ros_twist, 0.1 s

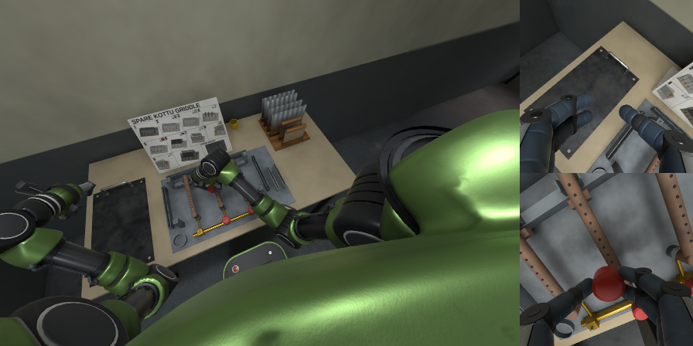R 462 54 136, 1 0 -100, -39 -92 0, 25, tips 0 -21 144, 12 22 146, -12 21 146. L 482 415 330, 47 31 -83, 62 -78 6, 30, tips 0 24 145, 12 -23 147, -12 -23 147. Base. Camera 93 -24 845, 44 -19 -88, -39 -92 0

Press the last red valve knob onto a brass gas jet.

right_twist: {linear: {x: -0.211, y: 0.180, z: -0.049}, angular: {x: -0.01, y: 0.01, z: 0.60}}
right_gripper: {position: 0.010}
right_thumb: {thumb_x: 0.000, thumb_y: 0.000, thumb_z: 0.000}
right_index: {index_x: 0.000, index_y: 0.000, index_z: 0.000}
right_middle: {middle_x: 0.000, middle_y: 0.000, middle_z: 0.000}
left_twist: {linear: {x: 0.000, y: 0.000, z: 0.000}, angular: {x: 0.00, y: 0.00, z: 0.00}}
left_gripper: {position: 0.030}
left_thumb: {thumb_x: 0.000, thumb_y: 0.000, thumb_z: 0.000}
left_index: {index_x: 0.000, index_y: 0.000, index_z: 0.000}
left_middle: {middle_x: 0.000, middle_y: 0.000, middle_z: 0.000}
cmd_vel: {linear: {x: 0.000, y: 0.000}, angular: {z: 0.00}}
